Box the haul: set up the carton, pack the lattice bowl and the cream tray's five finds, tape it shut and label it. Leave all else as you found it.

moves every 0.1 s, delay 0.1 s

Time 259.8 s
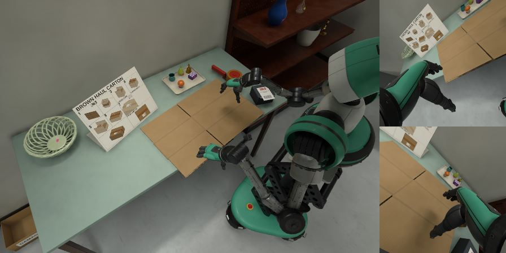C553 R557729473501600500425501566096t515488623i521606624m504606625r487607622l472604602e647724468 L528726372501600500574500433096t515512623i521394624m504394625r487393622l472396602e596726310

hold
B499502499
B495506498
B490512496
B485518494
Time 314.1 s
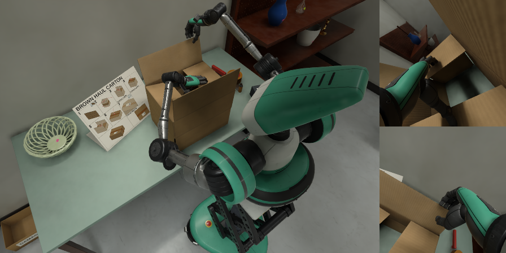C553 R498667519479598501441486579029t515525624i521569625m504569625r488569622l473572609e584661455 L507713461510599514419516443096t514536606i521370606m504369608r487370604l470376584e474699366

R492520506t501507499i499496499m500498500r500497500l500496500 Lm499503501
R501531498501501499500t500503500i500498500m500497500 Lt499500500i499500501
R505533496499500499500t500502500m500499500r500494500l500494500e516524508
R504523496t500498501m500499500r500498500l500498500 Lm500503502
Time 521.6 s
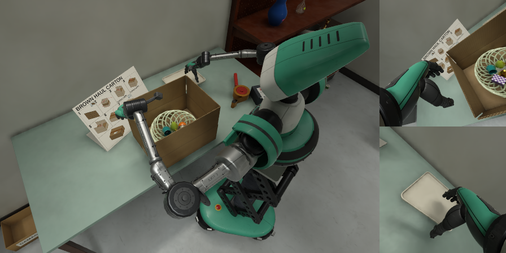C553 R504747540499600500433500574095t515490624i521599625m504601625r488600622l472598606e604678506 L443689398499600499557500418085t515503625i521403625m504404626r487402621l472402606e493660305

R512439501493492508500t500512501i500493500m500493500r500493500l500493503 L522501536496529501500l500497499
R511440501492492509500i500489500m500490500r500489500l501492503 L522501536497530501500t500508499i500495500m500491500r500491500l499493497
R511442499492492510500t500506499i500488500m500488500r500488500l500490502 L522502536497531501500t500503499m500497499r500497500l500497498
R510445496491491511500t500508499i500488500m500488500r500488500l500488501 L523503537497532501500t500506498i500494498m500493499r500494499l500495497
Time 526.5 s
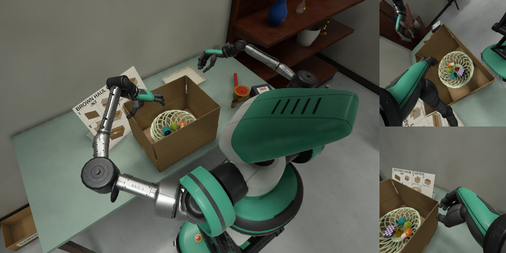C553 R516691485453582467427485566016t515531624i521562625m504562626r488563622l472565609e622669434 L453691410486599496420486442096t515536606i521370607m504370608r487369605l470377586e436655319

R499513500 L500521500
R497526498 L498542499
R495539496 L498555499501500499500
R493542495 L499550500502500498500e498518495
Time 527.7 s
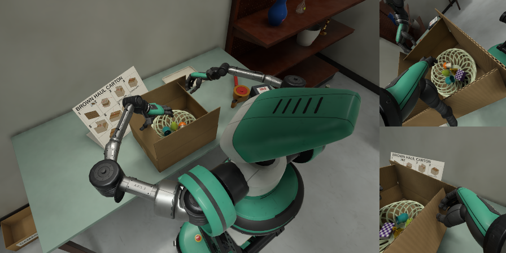C553 R498720473458586470426487566015t515531624i521560625m504562626r488563622l472565609e614677436 L462720417490600499419492442096t515537606i521370607m504370608r487369605l470377586e437667322

R475529482505500494500i500503501 L529514520502500499500e508505522
R481532486504500494500i501504501 L530519520502500498500e509509521
R489533492504500493500i501505501 L529523520502500498500e510511521
R494532496504500494500 L528527519502501498500e511514521
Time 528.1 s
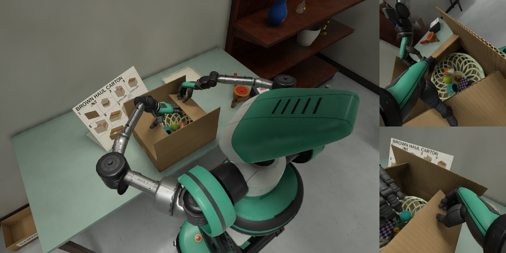C553 R489731466465590475425489565016t516532624i521562625m504562626r488563622l472565609e605678437 L473726424492600501419494441096t515537606i521370607m504370608r487369605l470377586e439669330

R501528501504500495500t499500500i500499500 L524533517502500498500e511517518
R506523504503500495500m499501500 L521537515502500498500t500499500e511519515
R508516505 L515539511502500498500e510520512
R506511504 L510536507502500498500e508519507
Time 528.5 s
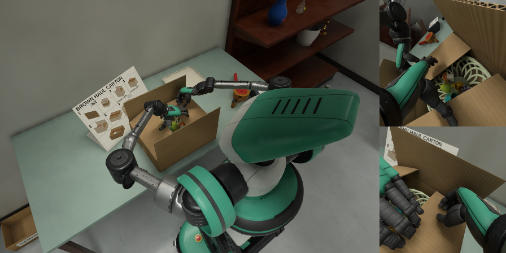C553 R489740466471594480423490564016t515532624i521562626m504562625r488563621l472565609e601680437 L482741431495600503419498442096t515537605i521370607m504370608r487369605l470377586e445677338

L505524503t500498502
hold
R503503502500501499500
Rr499500501 Lt500498502
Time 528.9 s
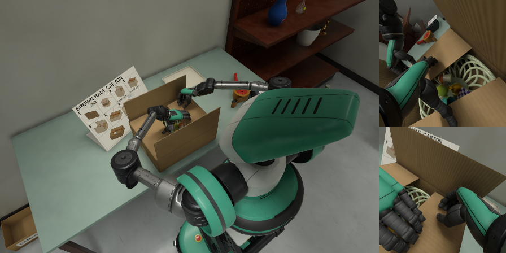C553 R490741466472594480424490564016t515532624i521562626m504562625r488563621l472565609e602680437 L483747432496600504419499441096t515537605i521370607m504370608r487369605l470377585e446680339

hold
L500501501t500498503
R507491503499502498500t500495500i500505500m500505500r499506500l500505500
R514471504500504496500r499507500 L500501501500501499500
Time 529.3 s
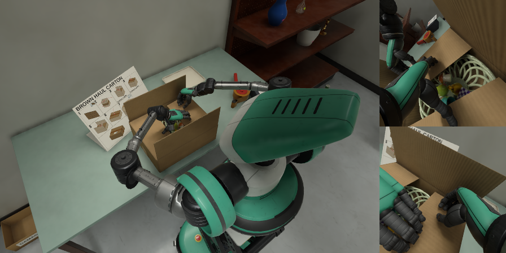C553 R490741466472594481424490564016t515531624i521562626m504562625r488563622l472565609e602680437 L483747432496600504419499441096t515537606i521370607m504370608r487369605l470377585e446680339

R518452505501506495500t500495500i500505500m500505500l500505500 L499501500t500498502m500500501
R519445503502507494500t500493500i500506500m500507500r501506500l500506500
R514446504504508495500t500496500i500504500m500504500r501503500l500504500 Lt499498501
R505447506506508497500t500493500i500506500m501506500r501505500l500506500 L499502500
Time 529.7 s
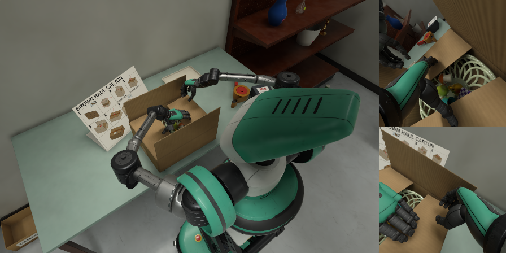C553 R497721468477596486430494571033t515523624i521571626m503571625r487572622l472573609e608672438 L483747432497600504419500442096t516536607i521370607m504369608r487369605l470376585e446680339

R494450509508508499500t500496500m501503500r500503500l500503500e492479503
R482453510511509501500t500496500i500504500m500504500r500503500l500504500
R474460515513509502500 Lm501501500
R468467520513508503500
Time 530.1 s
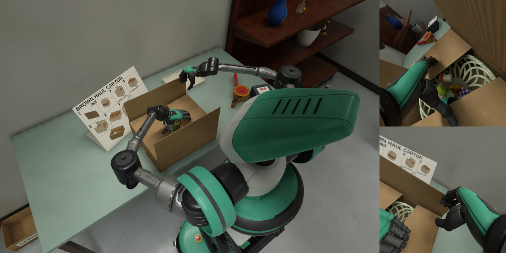C553 R493704472476597500438485577041t515519624i521575626m504575625r488575622l472577609e606666439 L483747432497600505419500442096t515536606i521370607m504369608r487369605l470376585e446680339

R470484525510506502500
R474506527
R483529521e480510499 Lt499498501
R493545510e492516499 Lm501501502
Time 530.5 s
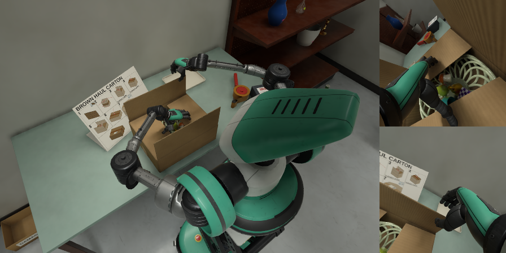C553 R482700482475596512443475578043t514518624i522576626m504576625r488576622l472578609e593664439 L483747432497600505419500442096t515536606i521370607m504369607r487369605l470376585e446680339

R505543494499501500500e505514500
R516530480497501498500 L499501500m500501502
R523514470495500497500
R525511465493499495500
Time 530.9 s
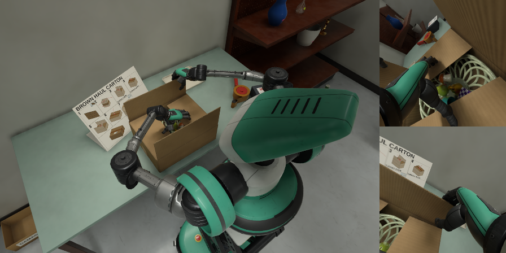C553 R486715476476597509443478580043t514518624i522576626m504576625r488576622l472578609e596669439 L483747432497600505419500442096t515536606i521370607m505369608r487369605l470376585e446680339

R523512467492500495500i499499500 L499497499500499500500t498499501m500502501
R520515471493500495500m500498500r500499499 L498489497500497500500
R515515479494500495500r500498499 L496474494499493499500m499502500
R509513487495500496500i500497499m501496499 L494459490499489499500t500500501e486474482
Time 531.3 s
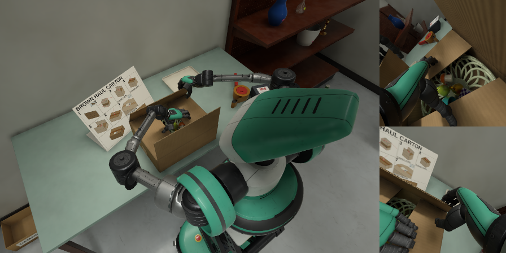C553 R494719465482598502442488581045t514518624i521578626m504579626r488578622l472578609e603670439 L483742431497600504421501438096t514535607i521370607m504370608r487369605l470376585e444678336

R505511492496500497500i500496499r500497500 L493447487499484498500t501501499
R504513494496500497500m500495500r500497500 L493446486500481497500m500499500
R504517495495500497500 L492450486499477496500t501501499
R503521497494500496500m500495500 L490454486499472496500
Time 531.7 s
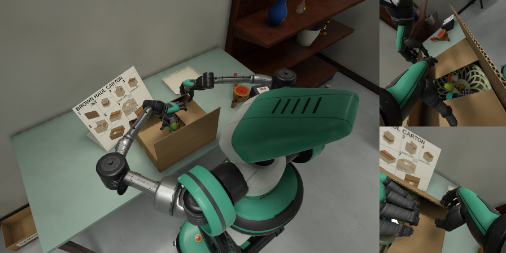C553 R495721463484599498442492581043t514518624i521575625m504577625r488576621l472578609e603670439 L480724426499600504436503423096t515536606i521370607m504370609r487369605l470376585e439669329

R502525498493500495500e493503500 L489457485499468496500e491472472
R501528498493500495500i500501500r500501500 L489461484499465495500e494472473
R500528498493500495500 L490465484499463494500
R500527500493500495500m500500501 L494470484499462494500
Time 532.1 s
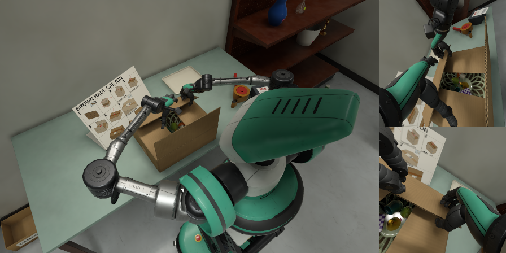C553 R496729462489599491442501582041t514518624i521574625m504572624r488575621l472578609e601672439 L476708420504600503476504403096t515536606i521370607m504370609r487369605l470376585e436658318

R498524503493500495500i500501501m500502503 L499479484499462494500
R496522507493500496500t501505500r500499500l500498500 L504488485499462494500
R493519511493500496500t502516499i500497500m500505504r500495500l500494500 L509498485499463494500
R491516513494500496500t502524498i500493499m500504502 L513504486498463495500e504489513
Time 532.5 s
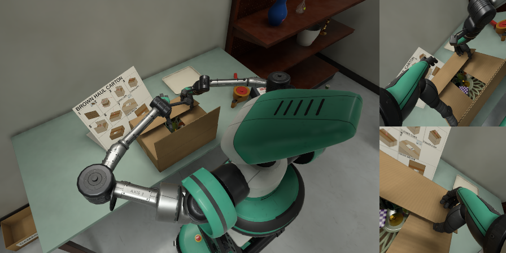C553 R496736463494599484442509581051t514506624i521576626m504568623r488575621l472577609e597674438 L477700413509599506528504404096t515536606i521370607m504370609r488369605l470376585e435653312

R492509511495500497500t502522498i500493499r500502500l500502500 L512505489498470496500
R496505506t500499500i500503500m499508502r500506501 L508503494499483498500
Rm499510503r500508501
Rm499510503r500508502
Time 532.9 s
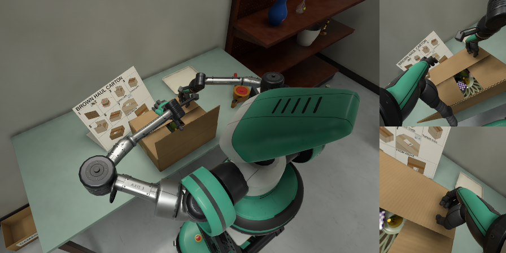C553 R493738466498598480443515580035t515522624i521574625m504571624r488573621l472578609e592675438 L480701409511599509559501419096t515536606i521370607m504370609r488369605l470376585e436650317

Rm500510503r499507501
Rm500510502
Rm500509502
Rm500509502r500503501 L499501501
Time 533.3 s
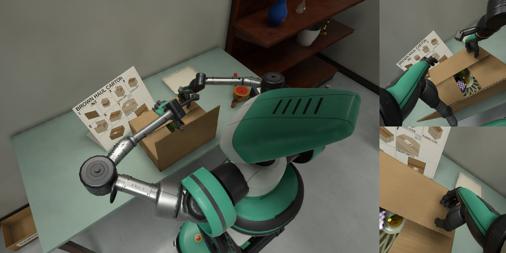C553 R493738466497598480443515581041t515518624i521575625m504574624r487578621l472578609e592675438 L480701409511599509558501419096t515536606i521370607m504370609r488369605l470376585e437650317

L499501501
Rr500502501
Rm500507502r500501500
hold
Rm500507502
Rm500507503r500500501 L499504502
Rr500499500 L499521505500499500500
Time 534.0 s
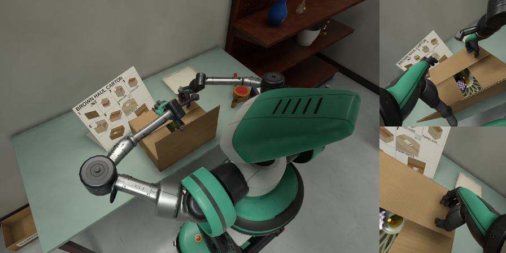C553 R493738466497598480443515581043t515518624i521575625m504576625r487578622l472578609e592675438 L480702409511599508558500419096t515536606i521370607m504370609r488369605l470376585e437650317

L497537511500498500500
Rm500506502r500498499 L491538519
L483527526
L478518531500499500500e504505515
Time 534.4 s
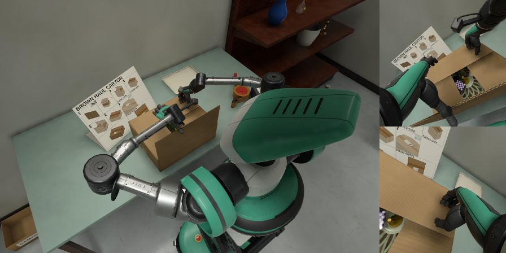C553 R493738466497598480443515581042t515518624i521575625m504576626r487577622l472578609e592675438 L478713414511599508560500420096t515537606i521370607m504370609r488369605l470376585e437656322

L476515533
L476519532
R500504502 L477525530
R502500503 L480529526
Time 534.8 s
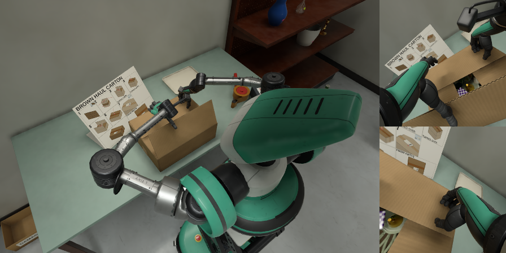C553 R493738465497598480443515581043t515518624i521575625m504577626r487576621l472578609e592675438 L471719424511599508560499420096t515536606i521370607m504370609r488369605l470376585e438658327

R504494506m499505501 L483533521
R510481512 L489536513e504513510
R516470517 L494538505
R522461517m499500500 L498535497
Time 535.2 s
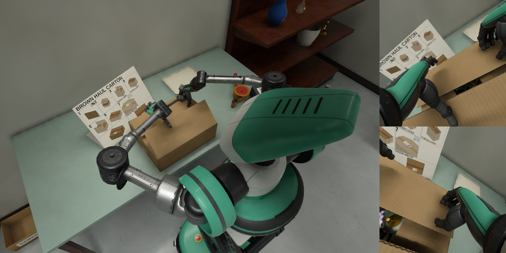C553 R495734467497598480443515580044t515518624i521575625m504580626r487576621l472578609e593673438 L464731433512599507560499420096t515537606i521370607m504370609r488369605l470376585e440663332

R526457514m501496499 L498533490
R529456509t499499501m501495499e526481500 L498531485
R530457506e526481499 L497528481
R526465506m500498499 L494502483t498499501
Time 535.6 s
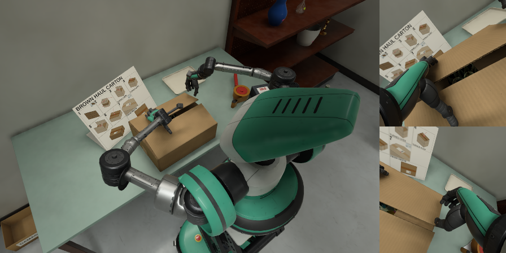C553 R505718473497598479443516581043t515518624i521575625m504578626r487576621l472578609e602667439 L464741431511599509560500420096t517537606i521370607m506367607r488368604l470376585e440668331

R522474506 L490472486t497499501m497506503e492483482
R520479505 L488449489m497507503r499502502e493474482
R521479505i500501500 L488443490t496499501m498505502e494474481
R523480505501500500500 L490440489500501500500e495475479
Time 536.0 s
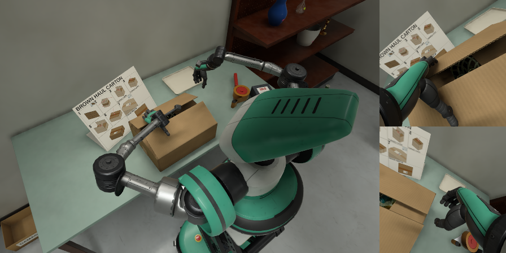C553 R515707475497598479443516580043t515518625i521575625m504576625r487576621l472578609e611663438 L461734425511599509560500420096t516537606i521370607m504370608r488369604l470376585e437664325

R524482506502501499500t500499499i500501500m500501500r500501500l501502500 L489441488501502500500m501499500r500500499e495476475
R526484506503502499500 L487442484502503501500t501500500m501498500r500500499
R529487506504504499500t500498499i500502500m500502500r500502500l500502500 L484446479503504502500m501498499
R532490506506505499500t500498500 L482448475505506503500
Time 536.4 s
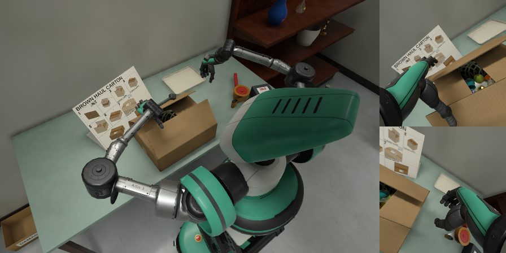C553 R524699478498598482444514582044t515517624i521576625m504576625r487577621l473579609e618661436 L456711421510599510559502419096t513536607i521370607m504371609r487370604l470376585e436655316

R533491505507506498500t500498500i500503500m500503500r500502500l500502500 L481449472506507504500
R534491505507506498500m500502500 L481449471506508504500
R534491506507506498500t500498500i500502500m500502500r500502500l500502500 L481450471506508504500
R534492507507506498500 L481451471506507504500
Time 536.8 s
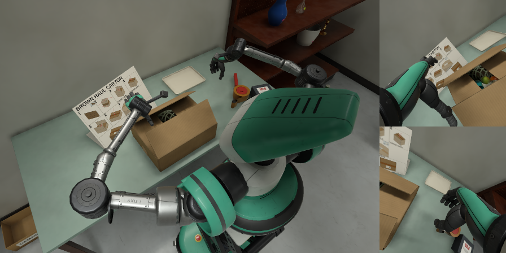C553 R537696481498600491450507587049t515515624i521579625m504579625r487579621l473581609e628660432 L449691411507598517551511415096t514536607i521370607m504370608r487370604l470376584e435652299

R531493506507505498500l500501500 L483454473505507503500
R521495503505503499500 L488469482503504502500
hold
L499500500500500500500
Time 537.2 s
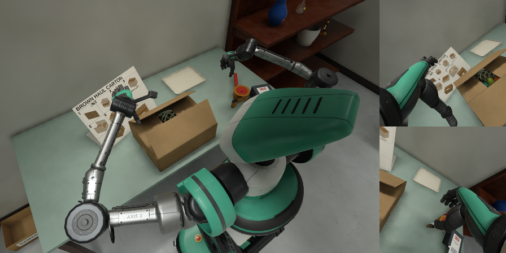C553 R549693483500600500457500590051t515514624i521580625m504580625r487580621l472583609e637661427 L442673401504597524542520412096t514536607i521370607m504370608r487369604l470376584e436653286

hold
hold
R500500500 L500500499
hold
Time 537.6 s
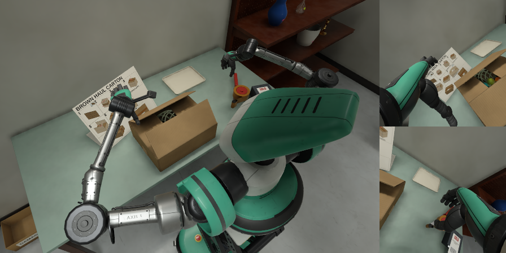C553 R549693484500600500457500590051t515514624i521580625m504580625r487580621l472583609e637661427 L442673401504597524542520412096t514536607i521370607m504370608r487369604l470376584e436653286

R500499499
hold
hold
R500500499
R500500499
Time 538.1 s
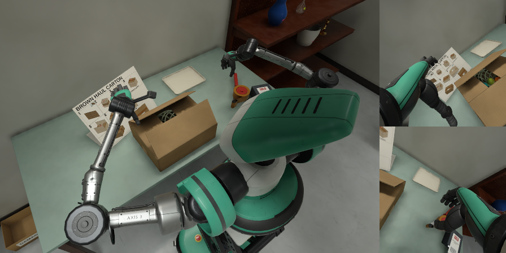C553 R549693483500600500457500590051t515514624i521580625m504580625r487580621l472583609e637661427 L442673401504597524542520412096t514536607i521370607m504370608r487369604l470376584e436653286

hold
B500499500
B500495500
B500488500
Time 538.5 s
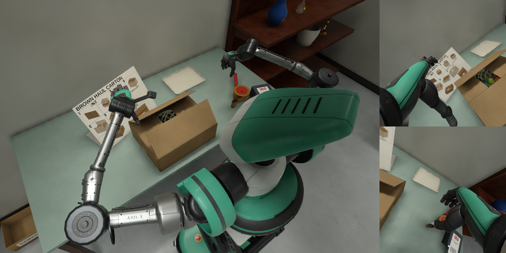C553 R549693483500600500457500590051t515514624i521580625m504580625r487580621l472583609e637661427 L442673401504597524542520412096t514536607i521370607m504370608r487369604l470376584e436653286

B499481500
B499474500
B499468500
B499462500
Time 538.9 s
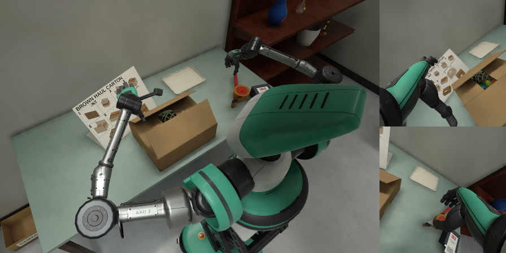C553 R557693488500600500457500590051t515514624i521580625m504580625r487580621l472583609e646661433 L450673406504597524542520412096t514536607i521370607m504370608r487369604l470376584e445653292

B499457500
B499452500
B499447500
B499444500
